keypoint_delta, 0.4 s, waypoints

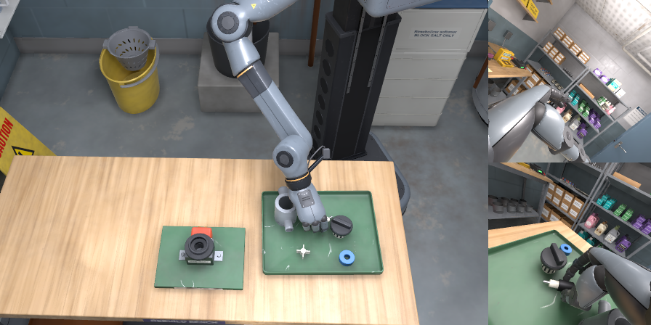R 162 1195 655, 16 99 2, 25 -2 -97, 5, tips 16 30 123, 25 60 125, 6 44 66, -13 41 58. L 602 726 692, -82 12 -56, -57 2 82, 96, tips 17 13 122, 29 -106 123, 6 -107 125, -18 -107 121. Base. Camera 1222, -2 81 58, 100 2 0

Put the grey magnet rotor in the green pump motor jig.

R496499517498500499500500511t503513497i499487495m500501498r500501499 L500500500500500500500500500m500500500 B500500500
